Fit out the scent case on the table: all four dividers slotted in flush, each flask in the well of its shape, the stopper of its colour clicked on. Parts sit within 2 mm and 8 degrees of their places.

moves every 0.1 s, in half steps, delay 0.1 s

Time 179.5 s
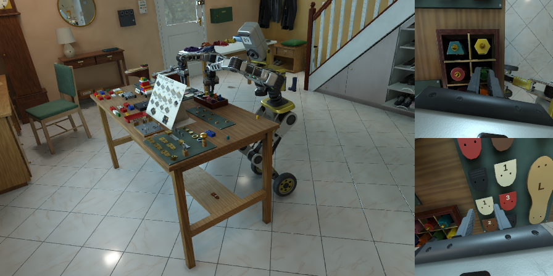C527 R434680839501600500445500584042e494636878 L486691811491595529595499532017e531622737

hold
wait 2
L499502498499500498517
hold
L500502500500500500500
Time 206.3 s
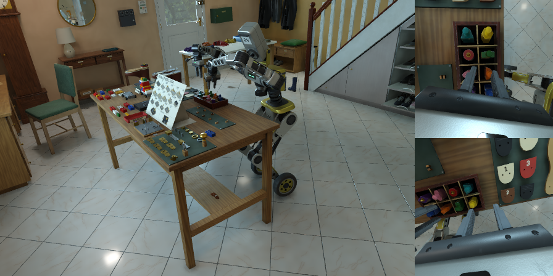C527 R469662829500600500445500584042e503632887 L490677795489594533595500532034e540610721

R596490472 L544496392479500493500e548474448
R591492473 L543496391481500492500e547480447
R572494478 L542496392481500492500e547484450
R547496485 L542496392479500493500e549486453
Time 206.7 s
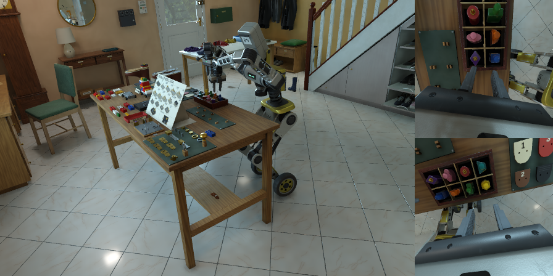C527 R489660823500600500445500584042e505630889 L500676771493598519595500532034e551605709

R524498491 L543496394479500493500e551490454
L541496398481500492500e549494458
L532498418485500494500
L522498444489500496500
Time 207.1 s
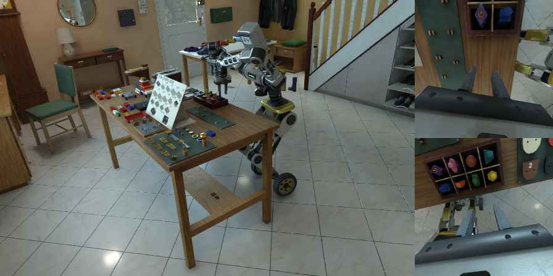C527 R496660821500600500445500584042e506628888 L509675749498600505595500532034e562603699

L510500471493500498500
L502500490
hold
hold
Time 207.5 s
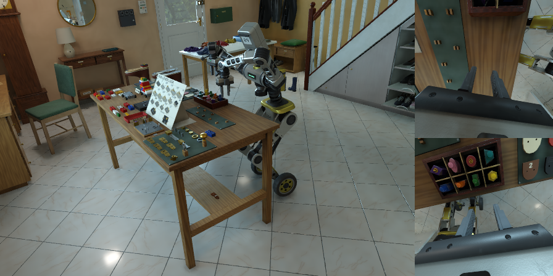C527 R496660821501600500445500584042e505628888 L512675741500600500595500532034e566603695

R500496500 L500496500
R500484500e503482500 L500486500e500484503
R500468500e504464502 L500470500e498468501
R500456500e501456502 L500456500e498458501
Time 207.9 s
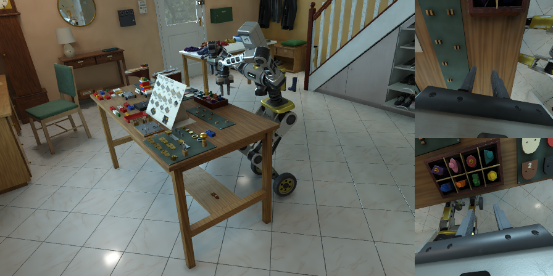C527 R496657821501600500445500584042e506627888 L512673741500600500595500532034e566601696

R500448500e500454497 L500446500e501456502
R500452500e499456498 L500452500e501458502
R500456500e500458500 L500458500e498458501
R500460500e500458500 L500460500e498458501
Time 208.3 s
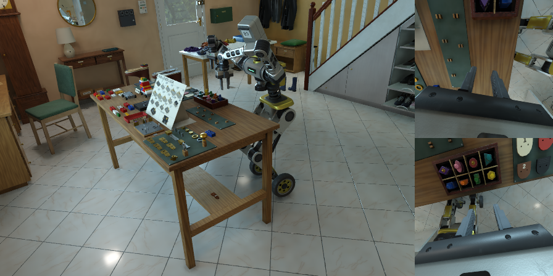C527 R496648821501600500445500584042e506617888 L512663741500600500595500532034e567592696

R500460500e500460500 L500460500e498458501
R500462500e500460500 L500462500e498460501
R500462500e500460500 L500462500e497460500
R500470500e500462503 L500470500e494460499
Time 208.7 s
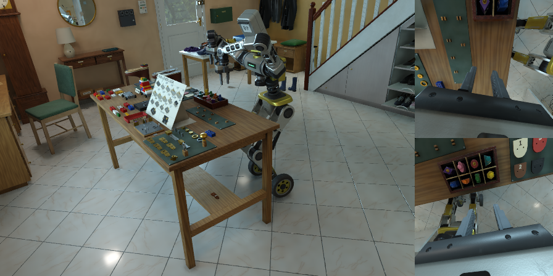C527 R496638821501600500445500584042e506608888 L512653741500600500595500532034e566583696

R500484500e500476503 L500484500e496474501
hold
hold
hold
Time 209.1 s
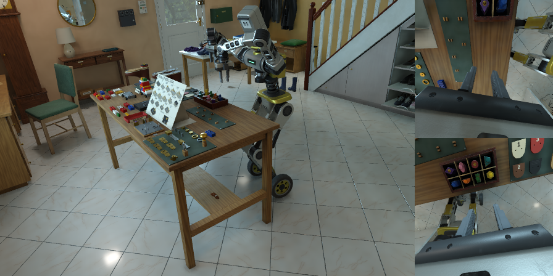C527 R496635821501600500445500584042e506603888 L512650741500600500595500532034e566577696

hold
hold
B499500502
B497500508
B493500517
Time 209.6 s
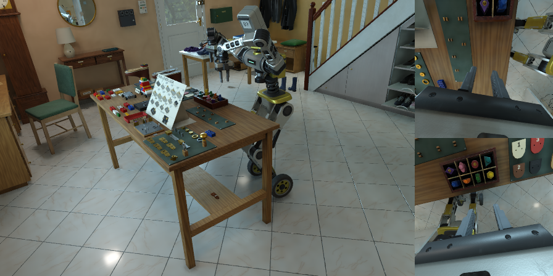C527 R496635820501600500445500583042e506603888 L513650741500600500595500532034e566577696

B490500525
B487500532
B485499539
L502500499 B482499546
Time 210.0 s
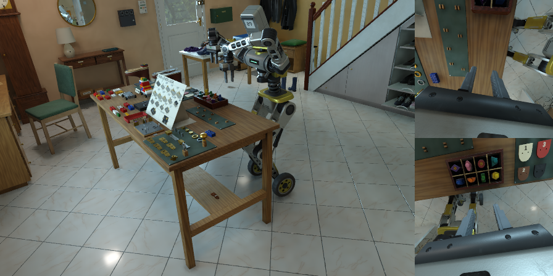C527 R498635815501600500438500578042e503603884 L521650737500600500592500540034e577577696

B479499553
R502498499 B477499559
B475498564
R499500498 B473498569
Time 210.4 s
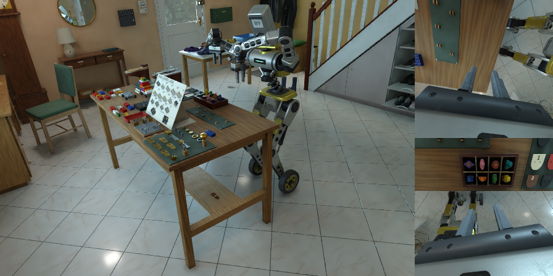C527 R504635804501600500426500567042e498603873 L540650730500600500584500555034e600577699

B472498573
L502498499 B470498576
B469498579
R501500502 B468498581
